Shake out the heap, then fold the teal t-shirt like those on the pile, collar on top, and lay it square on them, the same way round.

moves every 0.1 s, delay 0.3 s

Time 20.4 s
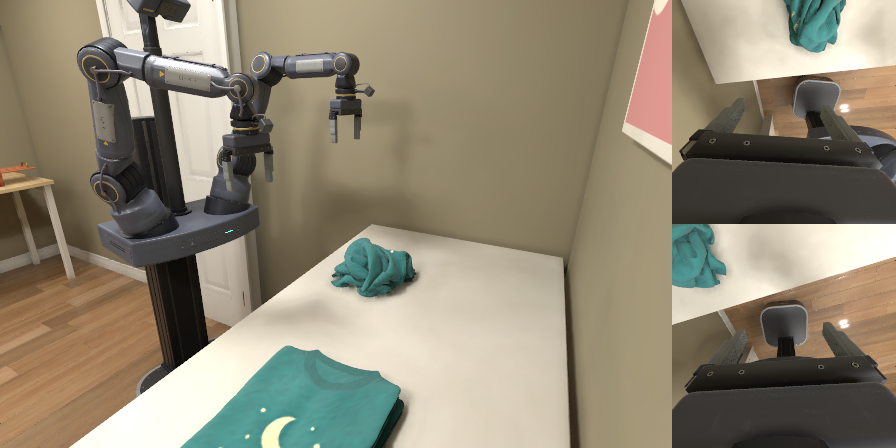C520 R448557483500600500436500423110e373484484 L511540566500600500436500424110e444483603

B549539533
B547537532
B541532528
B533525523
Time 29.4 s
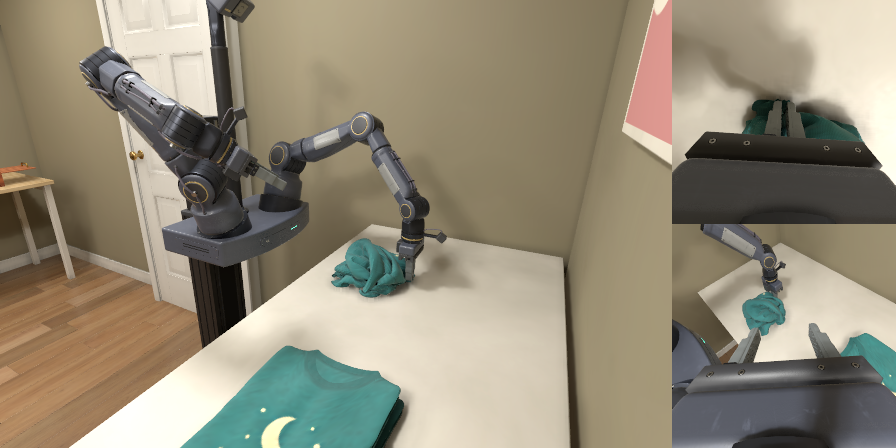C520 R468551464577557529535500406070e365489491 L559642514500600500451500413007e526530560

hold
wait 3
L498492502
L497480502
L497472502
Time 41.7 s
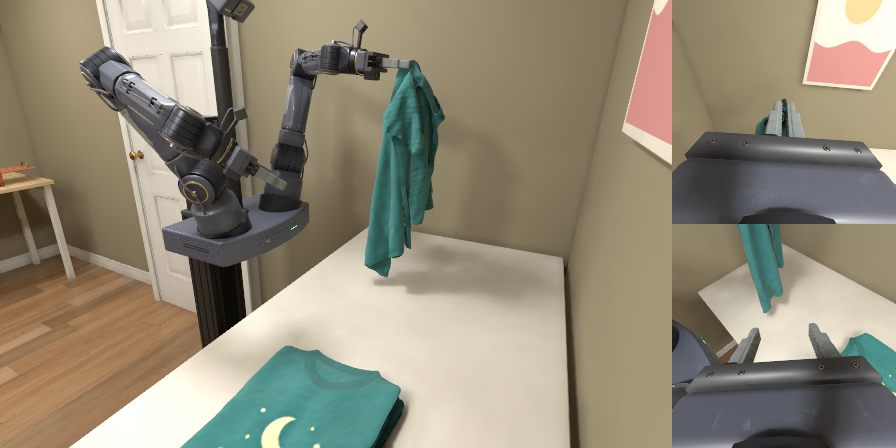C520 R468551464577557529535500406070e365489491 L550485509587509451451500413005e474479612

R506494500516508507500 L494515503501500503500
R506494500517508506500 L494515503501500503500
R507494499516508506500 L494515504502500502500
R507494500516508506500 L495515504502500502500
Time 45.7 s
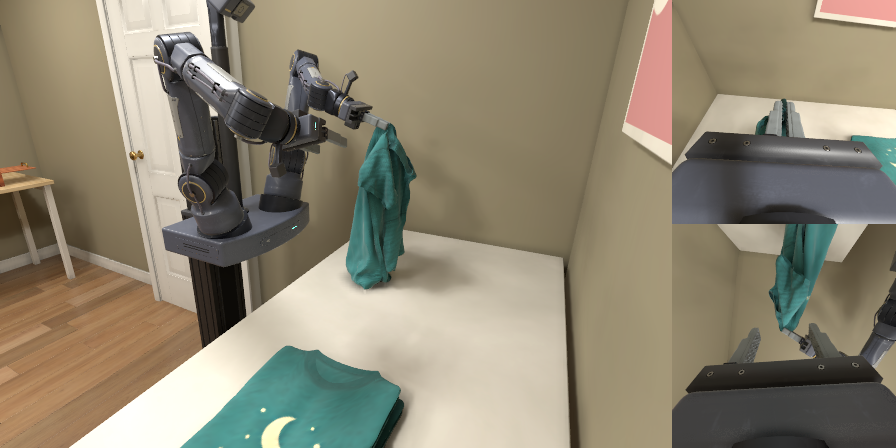C520 R499530466563534570423519560070e415481480 L538524516582534453451499413005e473479616

hold
hold
hold
R502503506 L500499501500505500500
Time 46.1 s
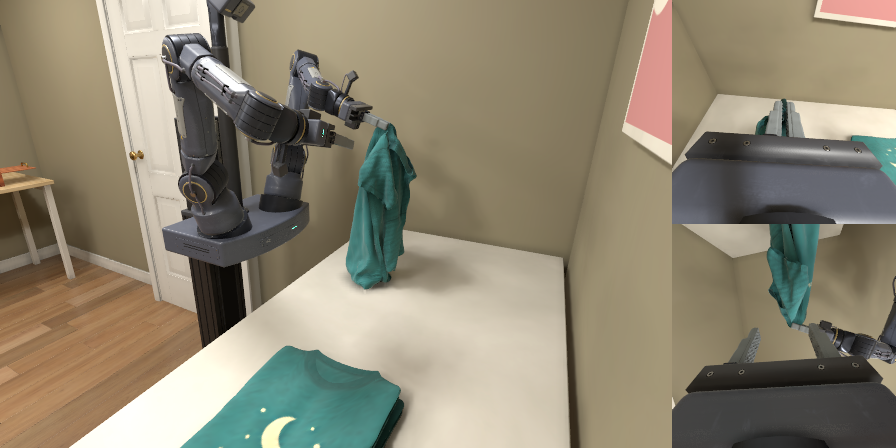C520 R502529468562531572425499566070e417482480 L538524516582534453451499413005e473479616

R506506512500499499497 L501499502500511500500
R508507515501498499500 L501499503500514500500
R508507515501498499500 L501499502500514500500
R508507514500498499500 L500499501500514500500
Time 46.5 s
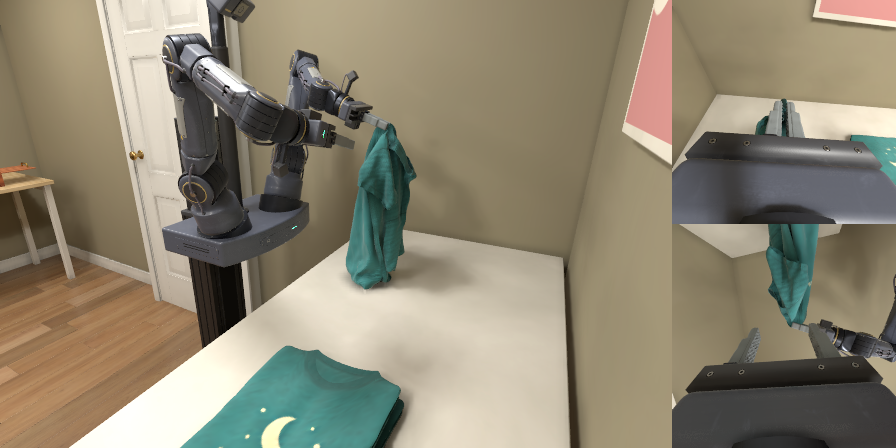C520 R503530469562531572425500566070e418482481 L538524516579534450447499415005e472480619

R508507514500498499497 L500500501500514500500
R507507514 L500500501500514500500
R507507513501499500500 L499499501500513499500
R504504509500499500500 L499498501500508499500
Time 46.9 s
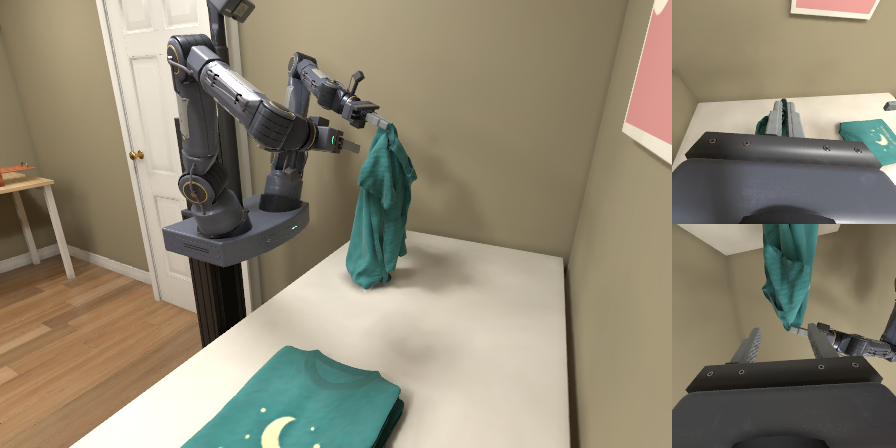C520 R507533474561529574423500564067e420482481 L538524516569535436432500426005e471481623

hold
hold
Le504501502
hold
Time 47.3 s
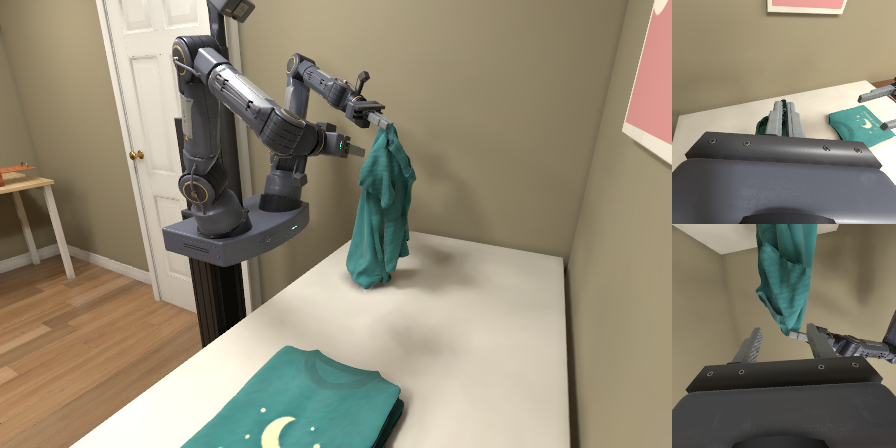C520 R510536479560529575422500562064e423482481 L539524516558534426421500439005e469482626

hold
hold
Le504502503
hold
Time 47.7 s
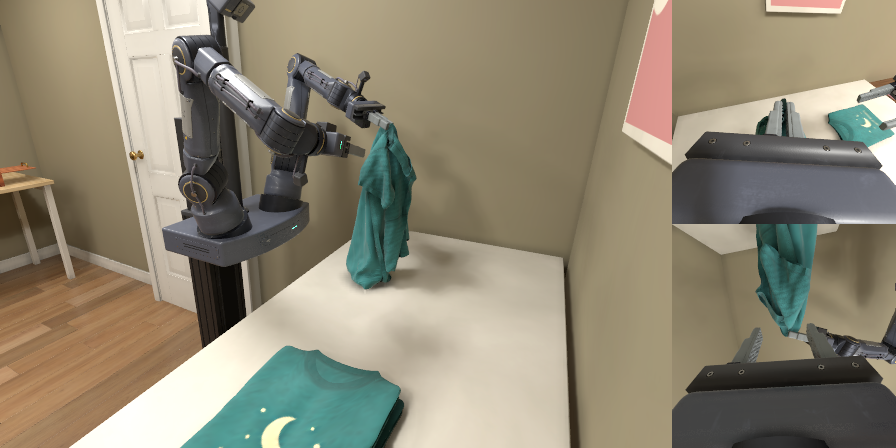C520 R510536479560529575422500562064e422482481 L538524516557534426421500439005e470482627

hold
Le506502503
hold
Le508503504
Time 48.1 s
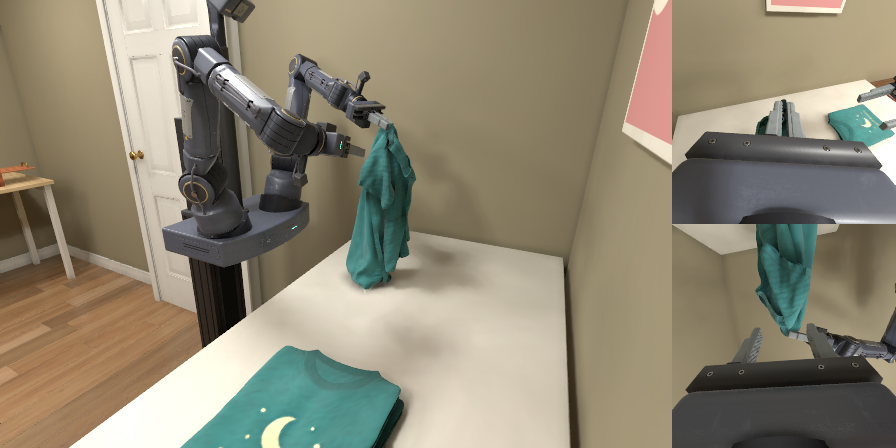C520 R510536479560529575422500562064e422482481 L539524516558534426421500439005e471483627

hold
Le510505506
R501501503500499500497 L499499501500503500500
R504504509501499499500 L498499500500509500500e516510514
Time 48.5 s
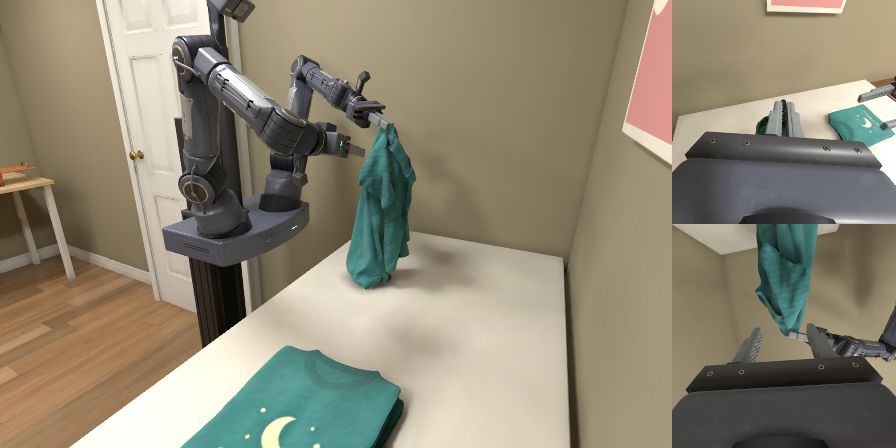C520 R510536479560529575422500562064e423482481 L539524516558534426421500438005e473483629

R507506513501498499500 L499499502500512500500
R508507515 L497498501499514500500
R508507515500498499500 L497499500500514500500
R508507514 L496500500500514499500
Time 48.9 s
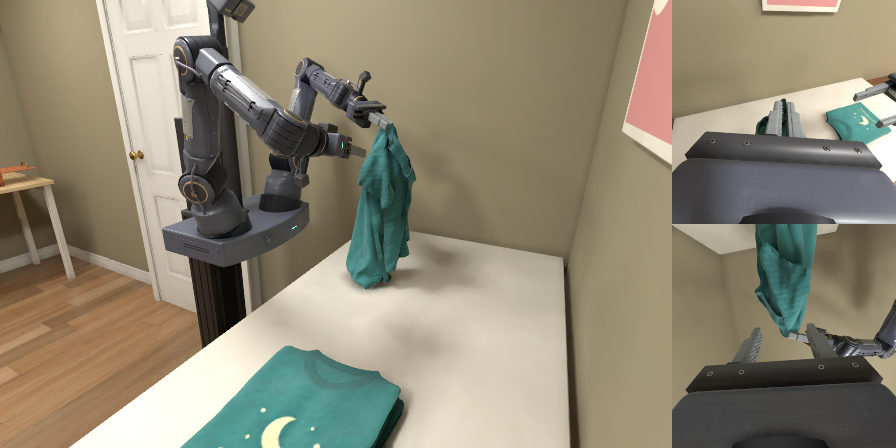C520 R511536480559528576421500562064e424483481 L539524516554535423418500443005e478486632

R507507513501498499497 L496500499500511499500
R506507514
R506507513501498500500 L497498499500502500500
R507506513500498499500
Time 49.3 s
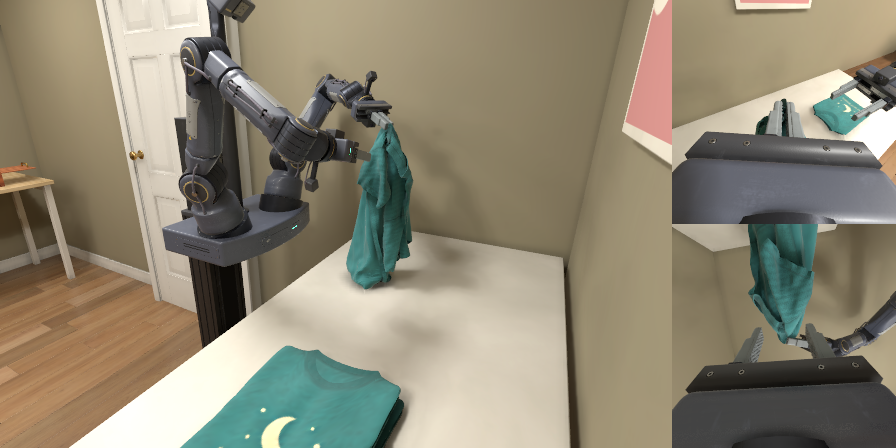C520 R515540487557527577420501560058e428484481 L538524516535534413407500462005e501505644

R506505510
R502503506
R499500501501500500497
hold
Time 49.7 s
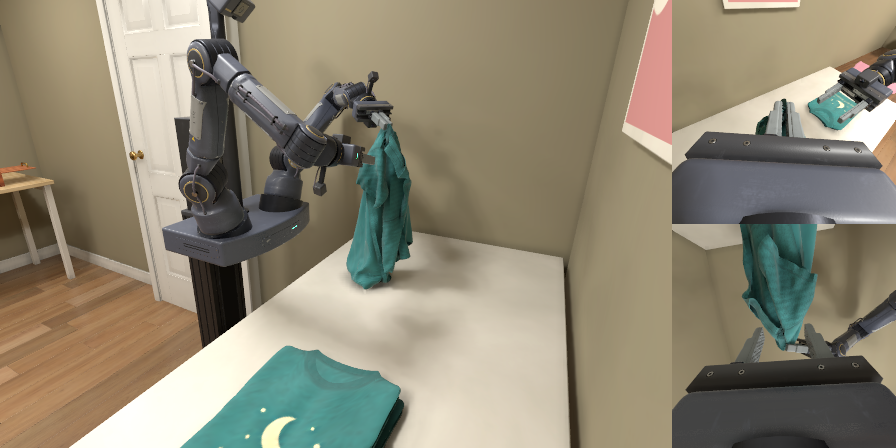C520 R518543491555526579418501557058e431484482 L537524516533534412406500465005e503507644

R499499499500500500500
hold
L499499501
hold
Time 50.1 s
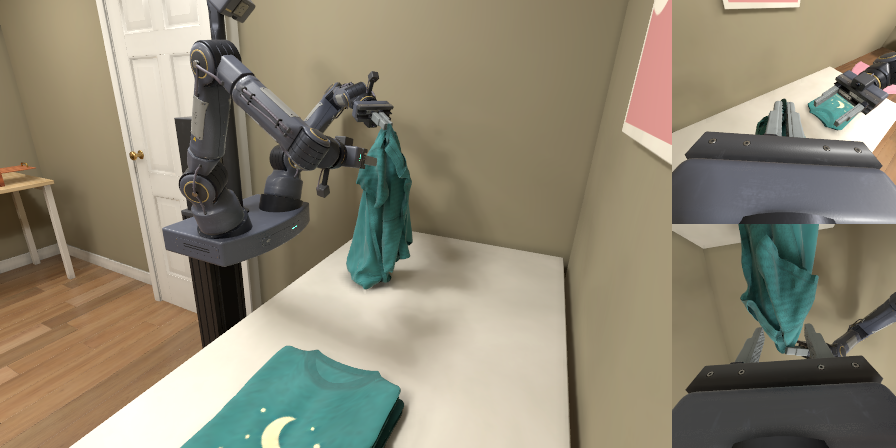C520 R519544493555525579418500557058e432485482 L537524516533534412406500465005e503507644

hold
hold
hold
L498499500
R498499500 L497499499
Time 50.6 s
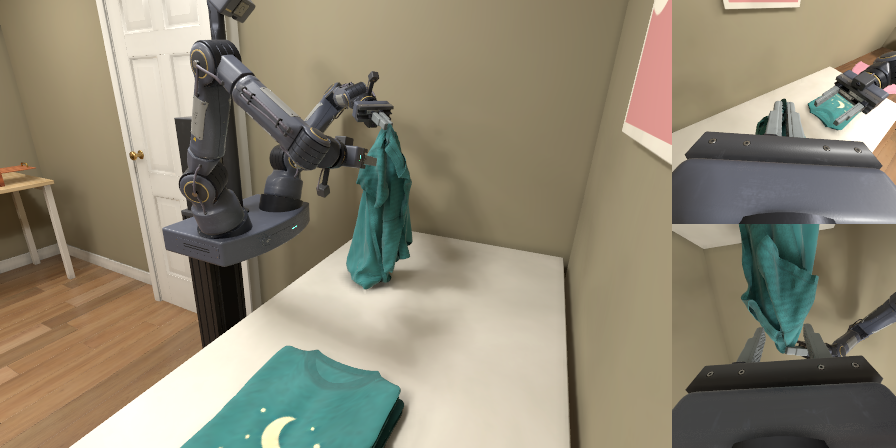C520 R519544493555526579418501557055e432485482 L538524516533534412406500465005e503507644

hold
hold
hold
hold
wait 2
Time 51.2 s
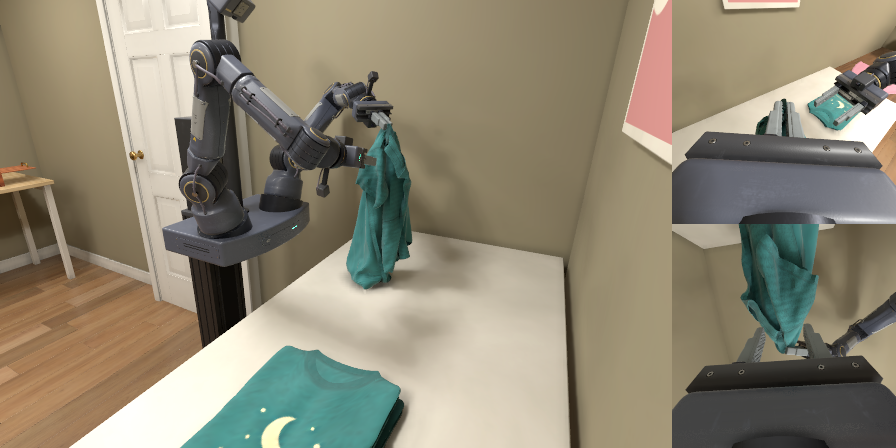C520 R519544493555526579418501557055e432485482 L537524516533534412406500465005e502507644

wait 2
R506501505501497500497
R513502510502493499494e525509501
R517503512502492499500
R515503513502492499493
R511503514502492499500
R509502514502492499500
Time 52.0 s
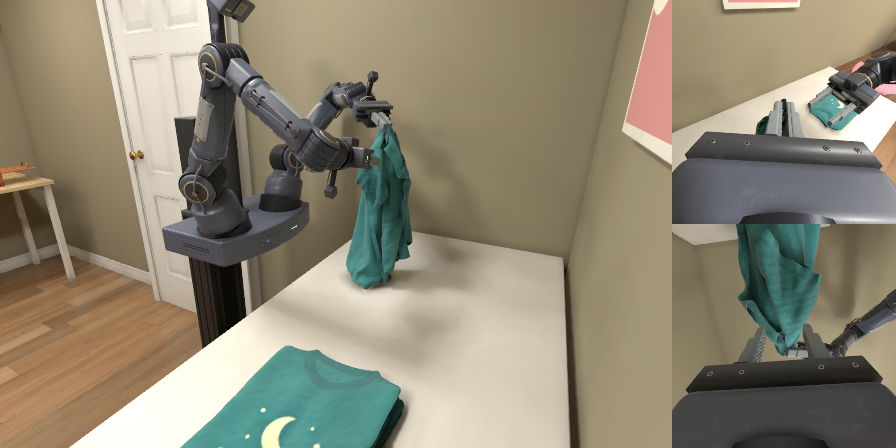C520 R524545496549524584414500550049e440487482 L537524516533534412406500465005e502506644

R508502515
R507503515
R506503515
R506503515
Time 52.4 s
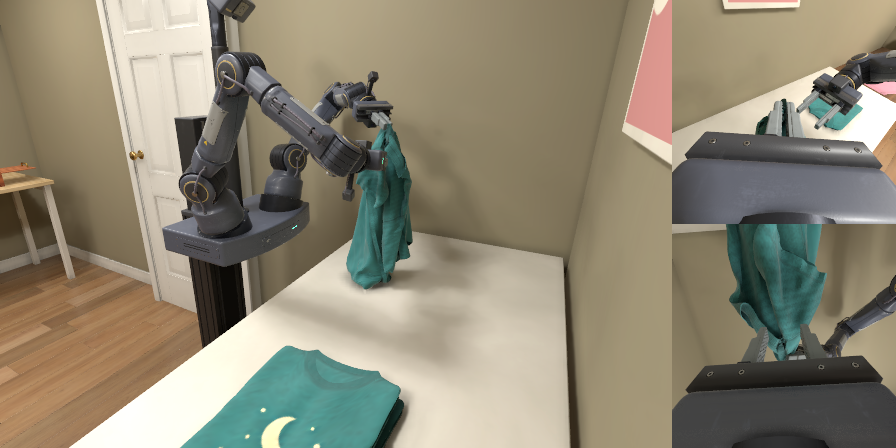C520 R528546501540521589409500541046e446491481 L537524516533534412406500465005e502507644

R506502515
R505502515
R504502514
R503502514
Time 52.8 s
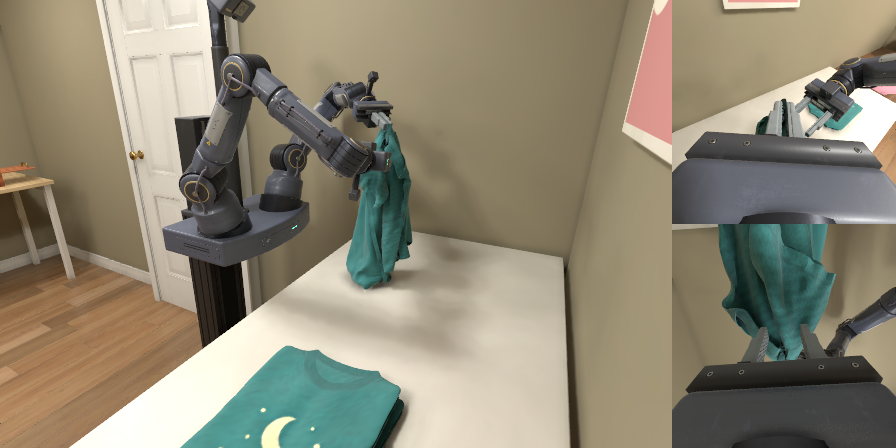C520 R532547507540521589409500541046e448492483 L537524516533534412406500465005e502507644

R501501509
hold
hold
hold
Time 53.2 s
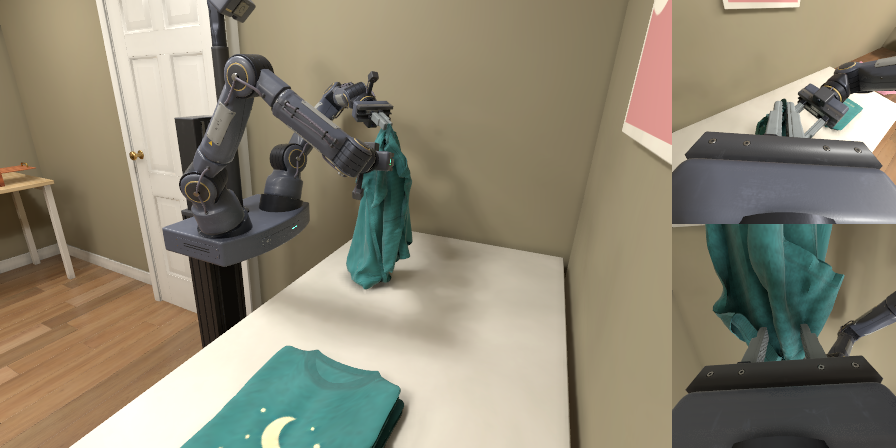C520 R534548513540521589409500541046e450492485 L537524516533534412406500465005e502507644

hold
hold
hold
hold
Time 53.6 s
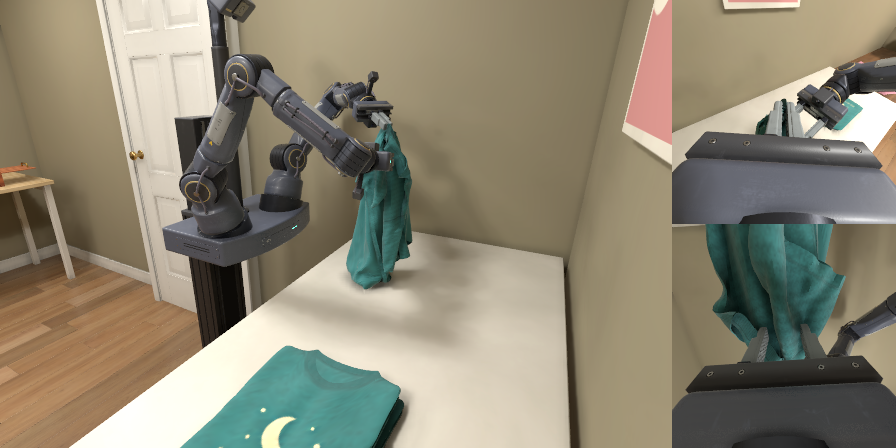C520 R534549513541521589409500542046e450492485 L537524516533534412406500465005e502507644

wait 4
R499500500500500500490
R499500500500500500490
R498499500500500500490
hold
hold
R499500500500500499490
R499500500500500499490
R499499500500500500490
R499499500500500500490
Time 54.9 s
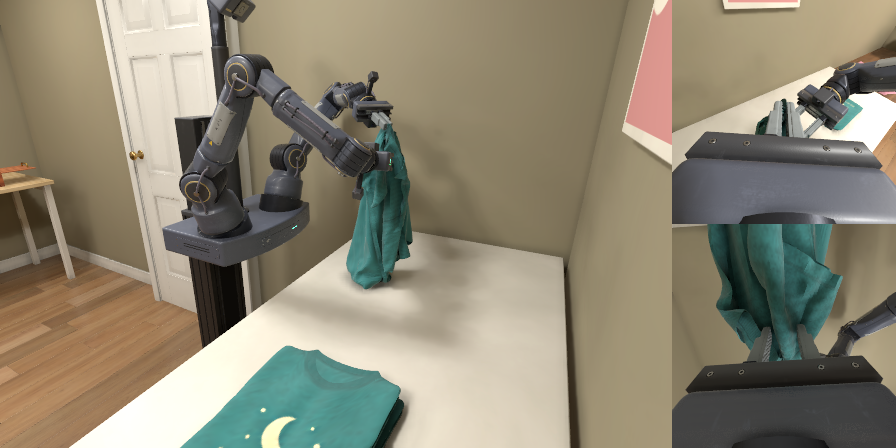C520 R534548513541521589409500542036e450492485 L537524516533534412406500465005e502507644

R498499500500499500490
R498499500500500500490
R499499500500500500492
R499499501500500500492
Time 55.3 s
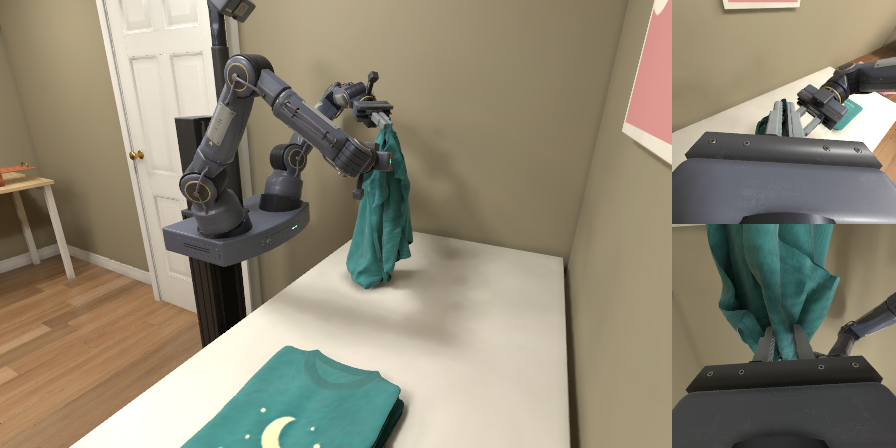C520 R534549513541521589409500541017e450492485 L537524516533534412406500465005e502507644

R499500500500500500492
R498499500500500500495e502501503
hold
hold
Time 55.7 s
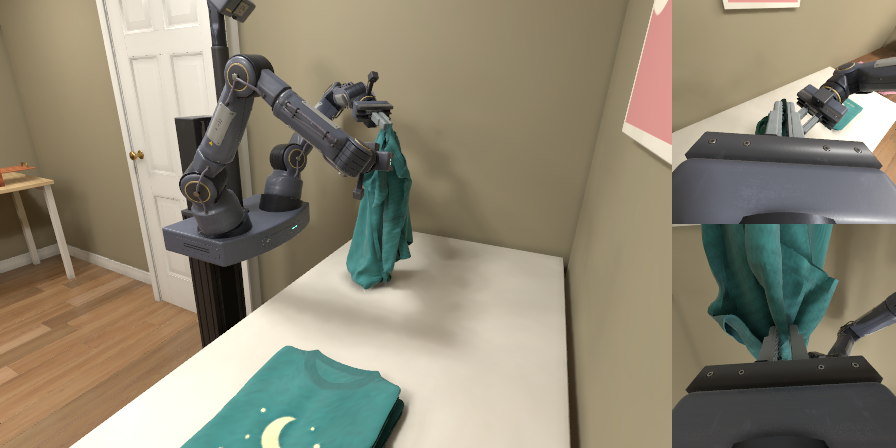C520 R534548513540521589409500541007e450492485 L537524516533534412406500465005e502507644

hold
hold
R499500500500500500490
hold
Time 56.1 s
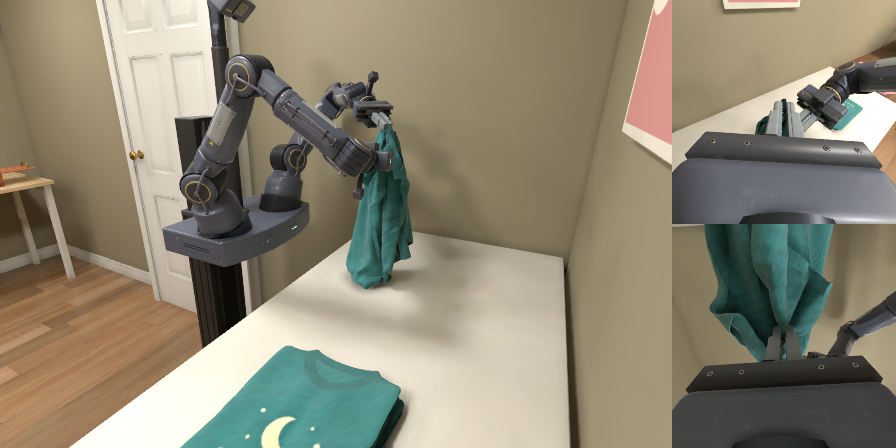C520 R534548513540521589409500541005e450492486 L537524516533534412406500465005e502507644

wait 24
L499499500500500500540
L499499500500500500540
L498499500500500500540
L498499500500500499540
L498499500500500499540
L498500500500500500540
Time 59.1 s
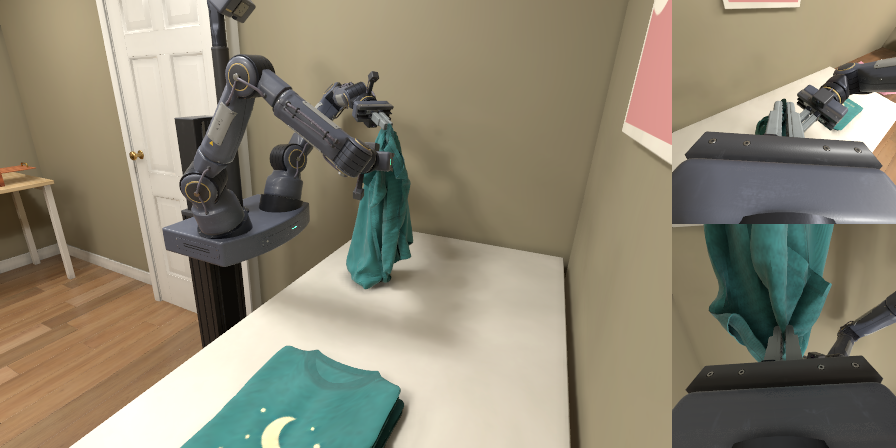C520 R534549513540521589409500541005e450492486 L538524516533534412406500465005e502507644

L498500500500500500537
hold
L499499500
hold
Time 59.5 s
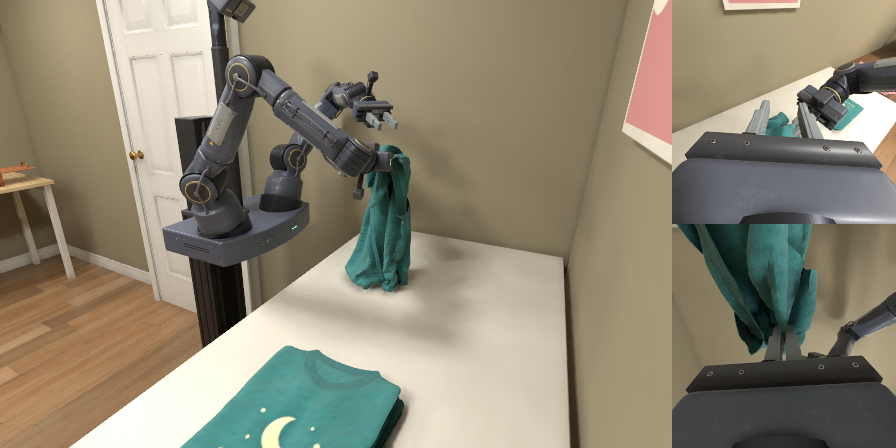C520 R534549513540521589409500541005e450492486 L537524516533534412406500465045e502506644

hold
hold
hold
hold
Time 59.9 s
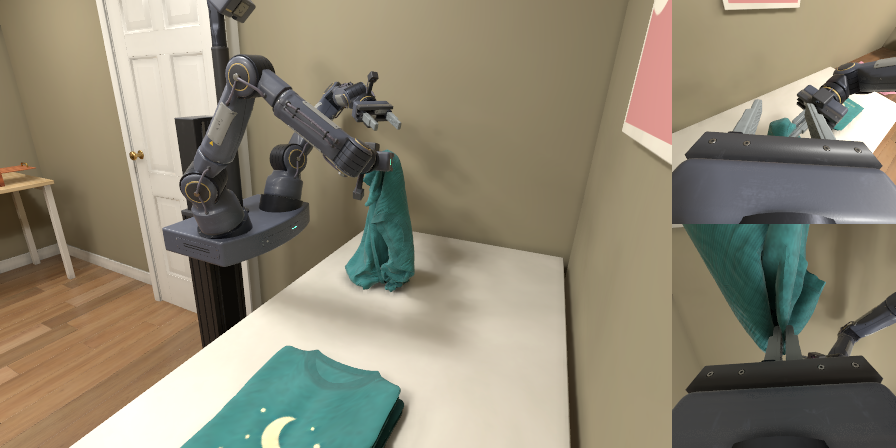C520 R534549513540521589409500541005e450492486 L537524516533534412406500465069e502506644

hold
hold
R498499499
R497498495496502500500
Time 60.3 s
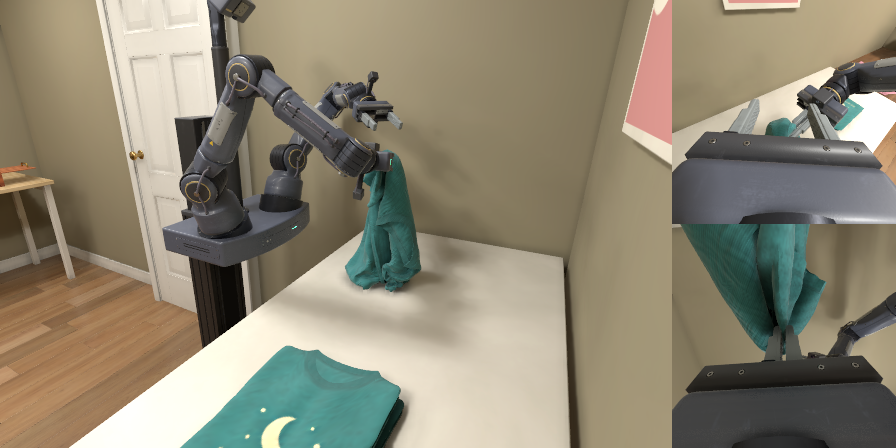C520 R534549513540521589409500541005e450492486 L537524516533534412406500465070e502506644

R495498489492504501500
R492496481489505501500
R489493473488505502500
R487490467488505502500
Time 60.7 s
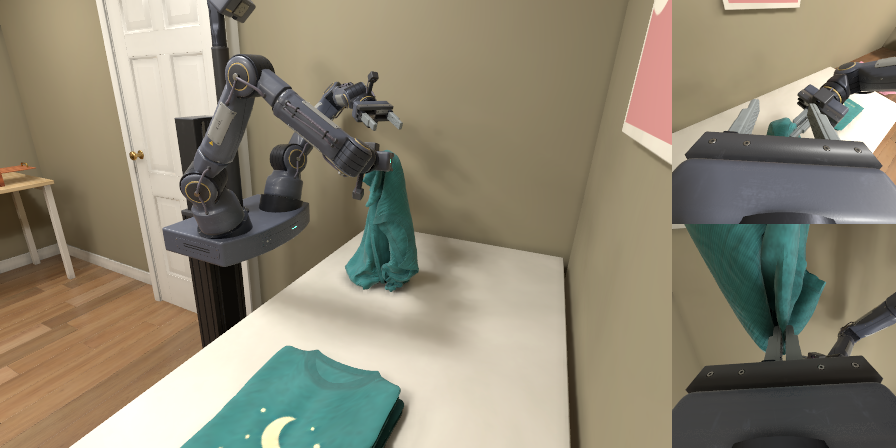C520 R534548512542525587410501543005e448490487 L537524516533534412406500465070e502506644

R486488463488505502500
R486487464489505501500
R487486465489505501500e483492503
R490485471489505502500
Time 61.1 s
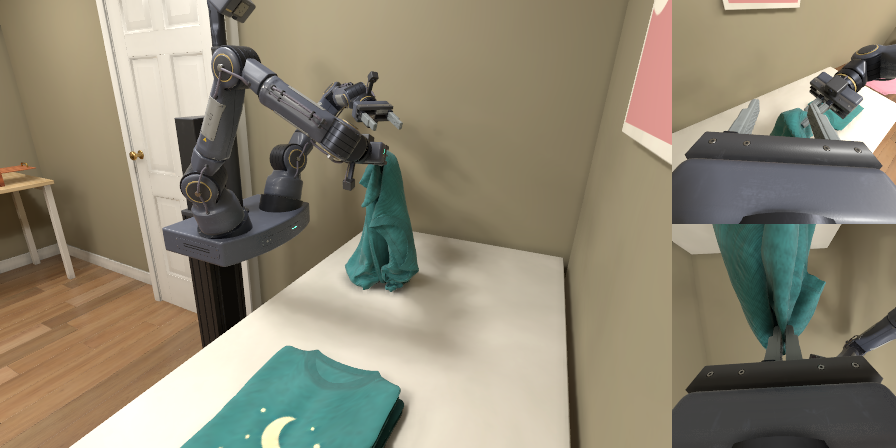C520 R529546500547540579413506549005e439486487 L537524516533534412406500465070e502506644

R493484476488505502500
R496483482488505500500
R498481486487505498500
R500479488487506498500
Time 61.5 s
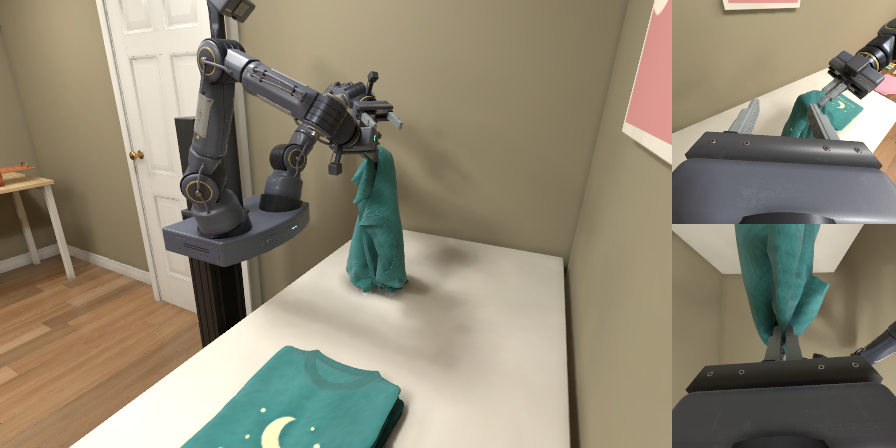C520 R525540487551554567416512554005e432482488 L537524516533534412406500465070e502506644

R500476489487506498500
R500475490488505498500
R500472490487505497500
R501471491487505497500
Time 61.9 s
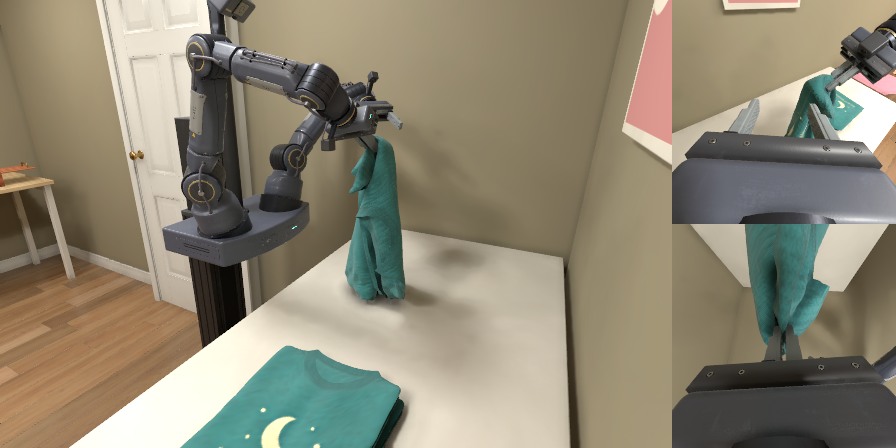C520 R524532480556564552421523557005e425480491 L537524516533534412406500465070e502506644

R501469491487505498500
R501469492488505498500
R501469493488505498500
R502468493487505497500
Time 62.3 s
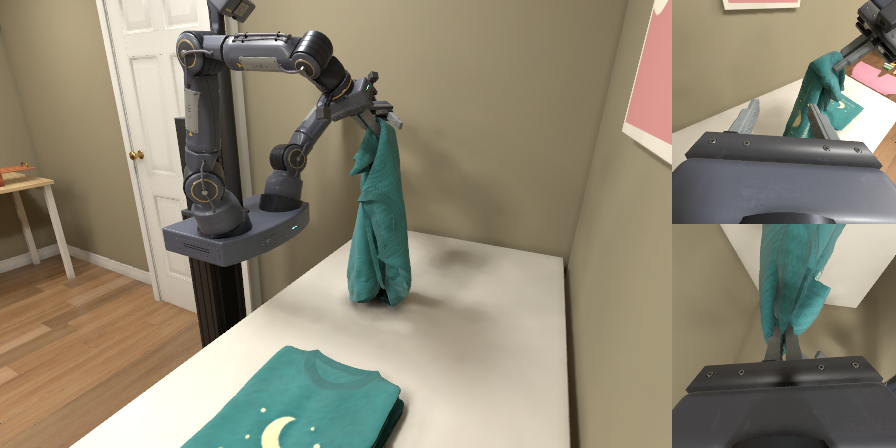C520 R525522477561570537425535557005e420478493 L537524516533534412406500465070e502506644

R502469494487505497500
R502467494487505497500e502498513
R503465495486505496500
R503463496486505495500
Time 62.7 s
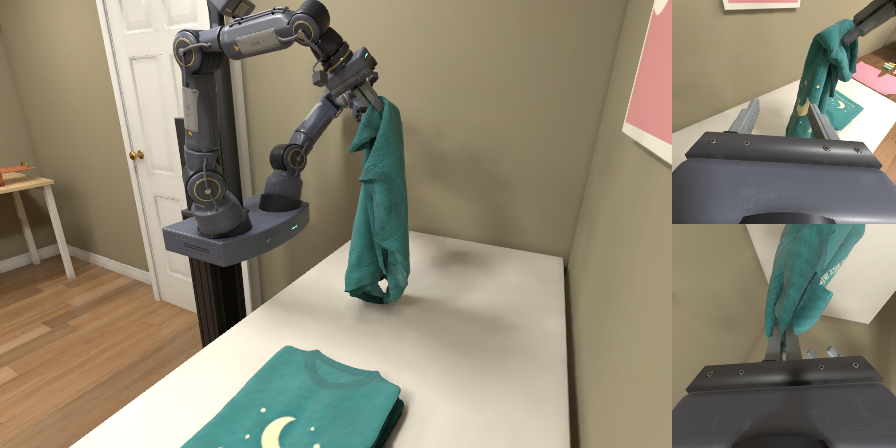C520 R526508473565574517431548554004e418477497 L537524516533534412406500465070e502506644

R503461495487506494500
R503461495487506494500
R502465495486505495500
R501473496486505495500
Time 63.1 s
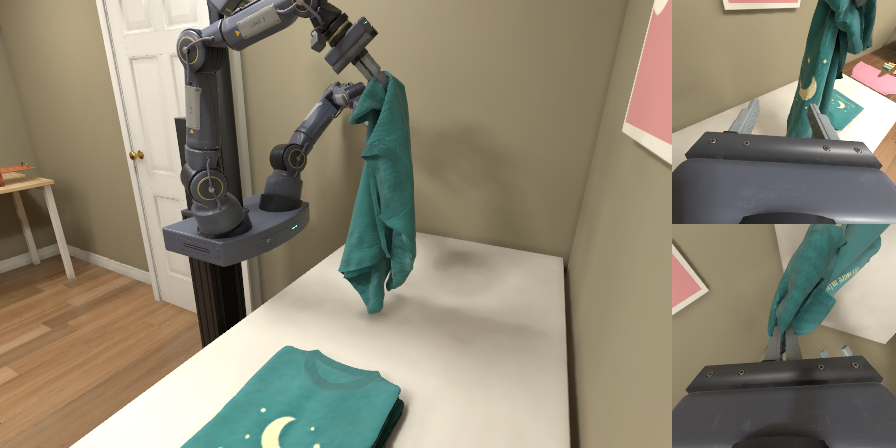C520 R528495471569572500437560549004e419477501 L537524516533534412406500465070e502506644

R500481496487505495500
R500489497491504496500
hold
hold
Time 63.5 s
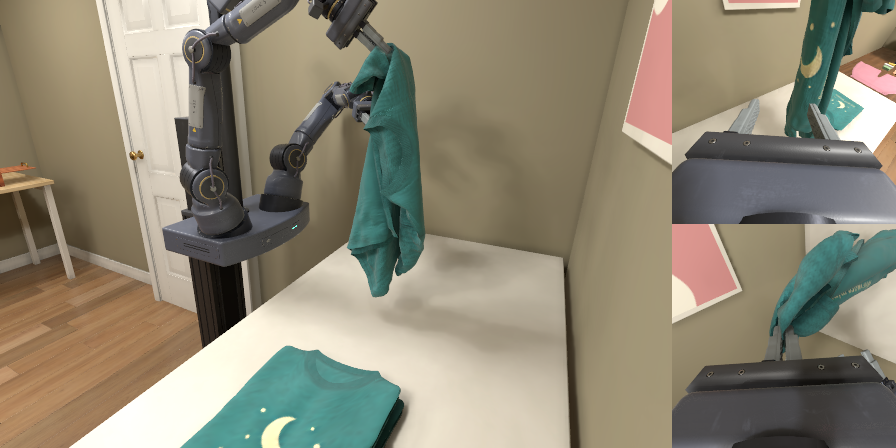C520 R529481469573565482445573541004e420477506 L537524516533534412406500465070e502506644

hold
hold
hold
hold
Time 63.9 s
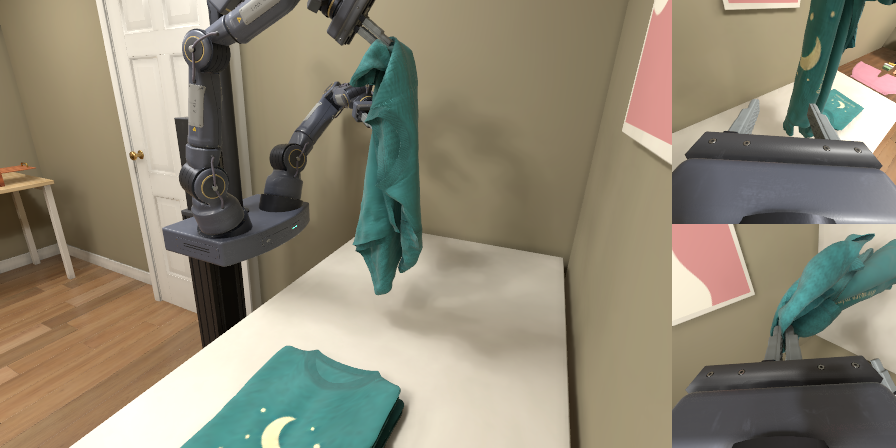C520 R529479468574561474449578537004e419476508 L537524516533534412406500465070e502506644

hold
hold
hold
hold
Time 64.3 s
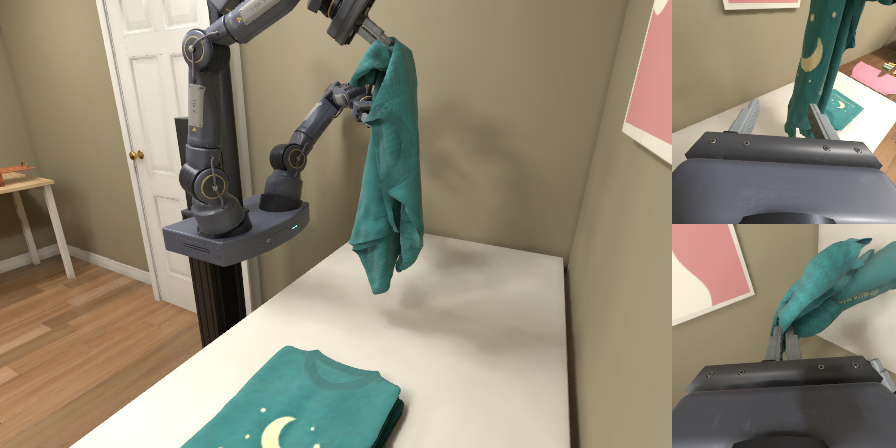C520 R529479468574561474449578537004e419476508 L537524516533534412406500465070e502506644

hold
hold
hold
hold
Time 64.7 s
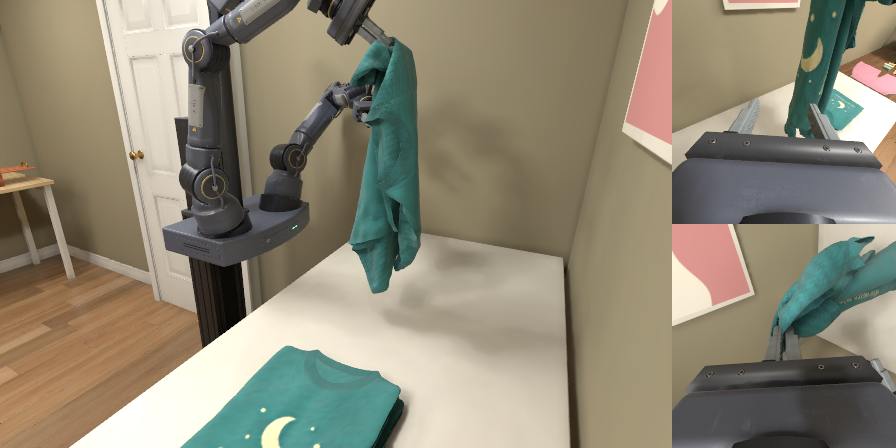C520 R529479468574561474449578537004e419476508 L537524516533534412406500465070e502506644

hold
hold
hold
hold
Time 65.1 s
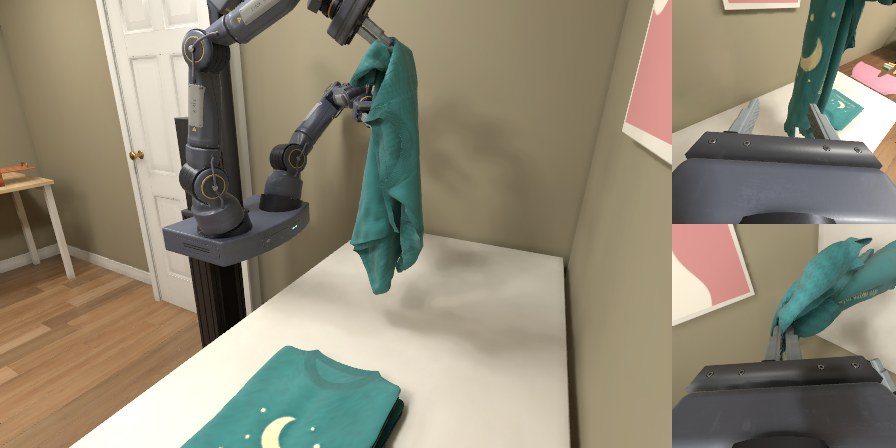C520 R529479468574561474449578537004e419476508 L537524516533534412406500465070e502506644

hold
hold
hold
hold
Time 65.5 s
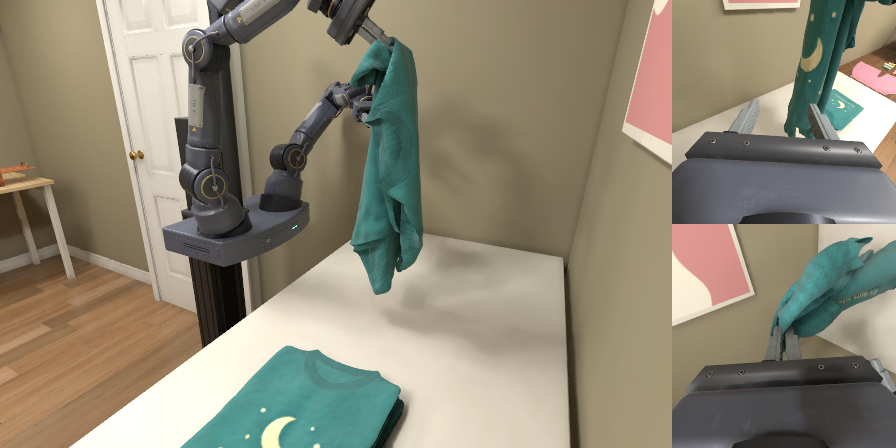C520 R529479468574561474449578537004e419476508 L537524516533534412406500465070e502506644

hold
hold
hold
hold
hold
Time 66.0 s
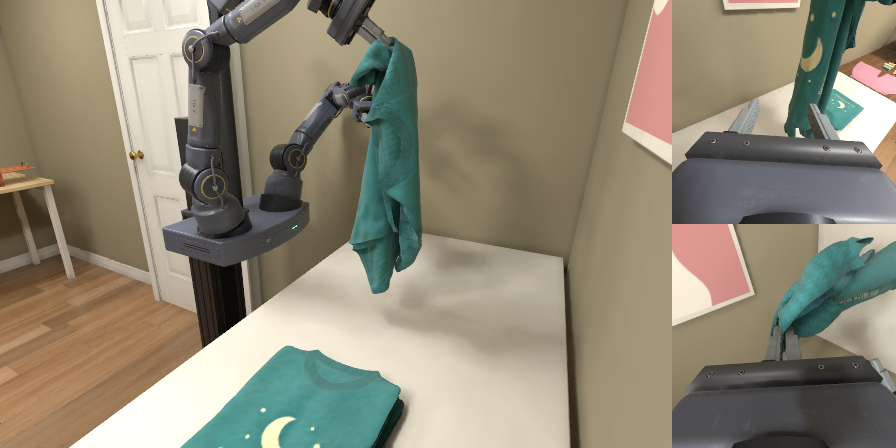C520 R529479468574561474449578537004e419476508 L537524516533534412406500465070e502506644

hold
R498499500495496501500
R498499500490492503500
R498499500485488505500
R498499500480484506500
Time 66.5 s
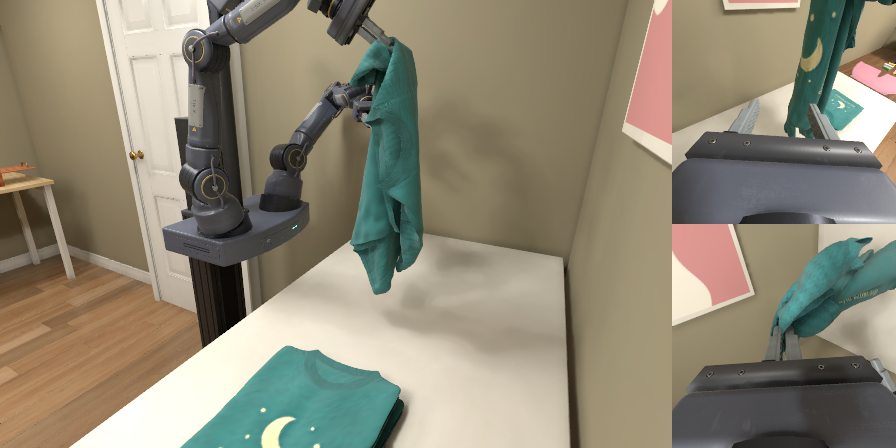C520 R529479468574561474449578537004e419476508 L537524516533534412406500465070e502506644

R498499500476480507500
R498499500473477509500
R498499500470476510500
R498499500468474511500
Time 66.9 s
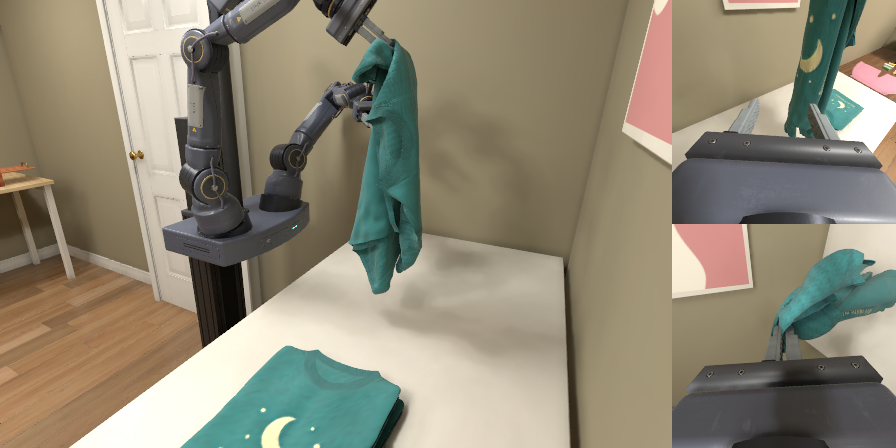C520 R529479468574561474439579511004e419476507 L537524516533534412406500465070e502506644

R498499500467473511500
R498498500468474510500
R498499500468473510500
R498499500468473511500
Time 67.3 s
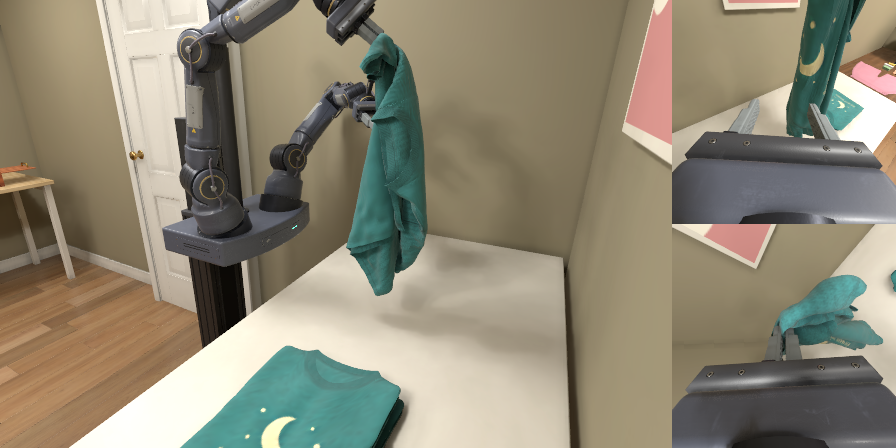C520 R529479468574562474435558452004e418477503 L537524516533534412406500465070e502506644

R499499500467474511500
R499499500467474510500
R498499500467473511500
R497499500467473511500e501501498
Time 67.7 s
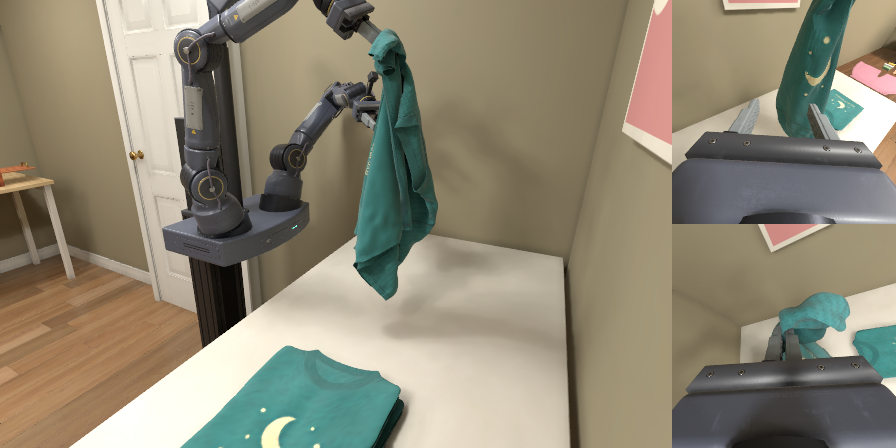C520 R529479468574562474456516412004e417477500 L537524516533534412406500465070e502506644

R498499500468473511500
R499499501468474510500
R498498500468475510500
R498499500471476510500
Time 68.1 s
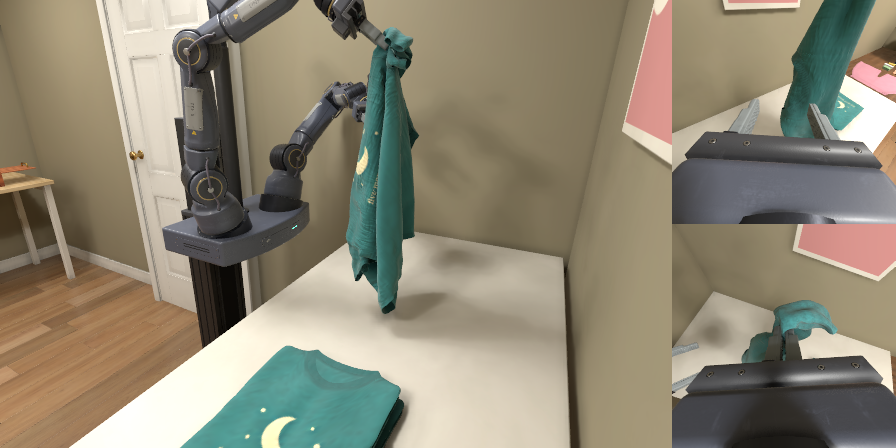C520 R529479468574562474494468406004e417477499 L537524516533534412406500465070e502507644

R498499500474479509500
R499499500477481507500
R498499500481485506500
R498499500485488505500
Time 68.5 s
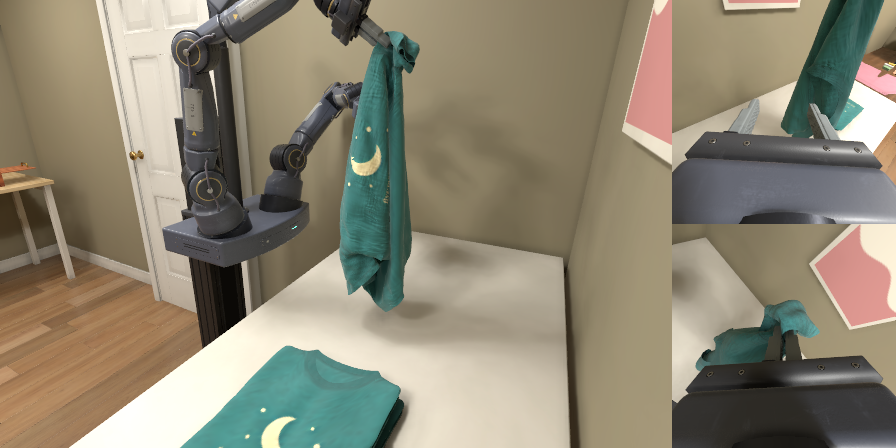C520 R529479468574562474528436428004e417477497 L537524516533534412406500465070e502507644

R498499500490492503500
R498499500494494502500
R498499500497497501500
hold
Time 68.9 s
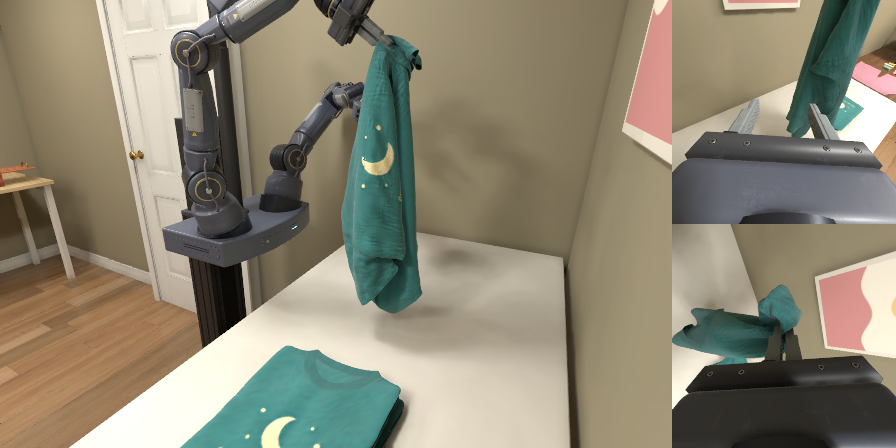C520 R529479468574562473549423459004e417478496 L537524516533534412406500465070e502507644

hold
hold
hold
hold
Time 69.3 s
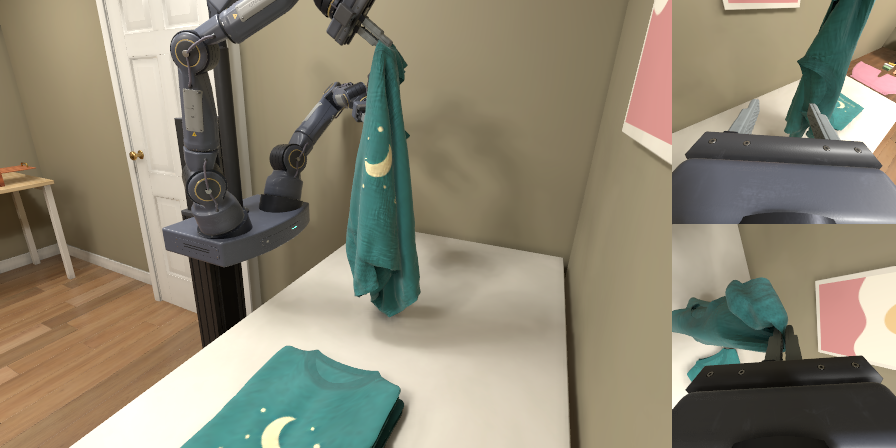C520 R529479468574562474552423463004e417478496 L537524516533534412406500465070e502507644

hold
L499500502501500500500
L500500504502499499500
L501501507503499498500e492494502
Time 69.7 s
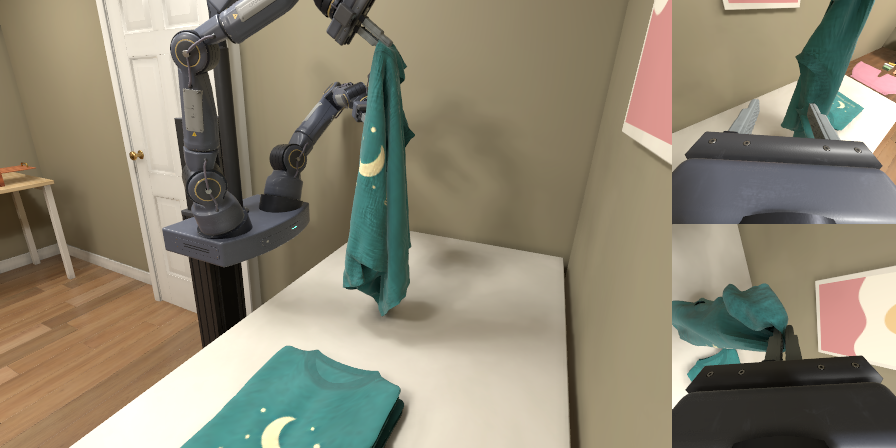C520 R529479468574562474552423463004e417478496 L537524516533534412406500465070e502507644

L502502510505499498500e488491503
L503503513506498497500e485491503
L503504515507498497500e483491503
L502506517509499497500e480488502
